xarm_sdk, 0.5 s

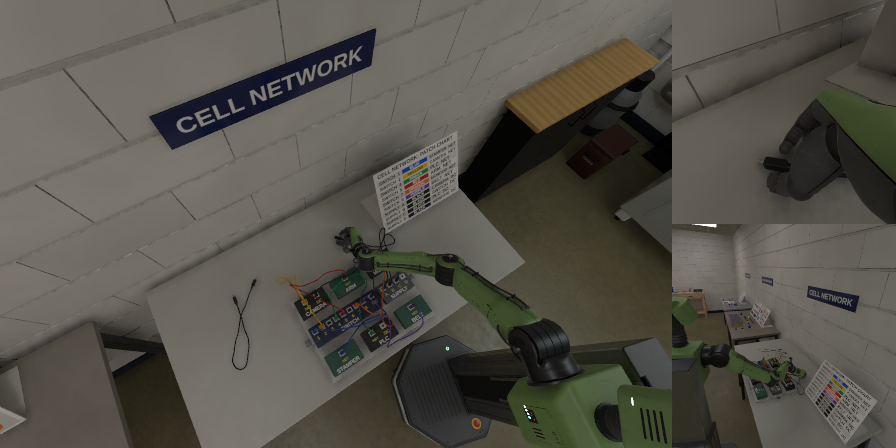R 409 -729 864, 54 -37 -76, -57 -82 0, 14, tips 15 26 124, 16 68 125, 6 44 75, -10 40 66. Base. Camera 586 -241 2116, -13 -40 -91, -97 26 2
arm.set_servo_cartesian([408.8, -729.2, 863.8, -179.7, -40.6, -34.9])
arm.set_gripper_position(125)
arm.move_thumb(15.4, 26.4, 123.9)
arm.move_index(15.5, 67.5, 125.4)
arm.move_middle(6.3, 43.7, 74.6)
arm.move_ring(-9.9, 40.5, 66.2)
base.move(0.0, 0.0, 0.0)

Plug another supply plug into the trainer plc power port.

arm.set_servo_cartesian([408.5, -729.3, 863.4, -179.5, -40.6, -35.0])
arm.set_gripper_position(50)
arm.move_thumb(14.7, 32.1, 124.0)
arm.move_index(15.7, 60.1, 125.5)
arm.move_middle(6.2, 43.6, 74.6)
arm.move_ring(-9.8, 40.4, 65.4)
